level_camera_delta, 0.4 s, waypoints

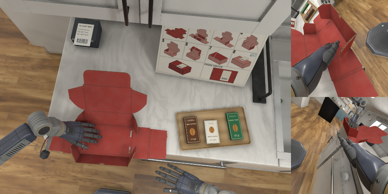R 140 1099 -41, -24 97 10, -89 -26 37, 29, tips 56 104 74, 27 143 97, 4 153 102, -17 145 97, -40 123 85. L -305 1062 149, -26 96 2, -96 -27 5, 31, tips 55 -104 74, 27 -142 99, 5 -158 96, -18 -145 97, -40 -123 85. Base. Camera 1990, 0 95 30, 100 -1 0

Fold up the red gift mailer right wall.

R491536505500500500499i500500500m501500499r500500500l500500500 L500505498499501506497t500500500i501498496m497505507r500500501l500499500 B500500500
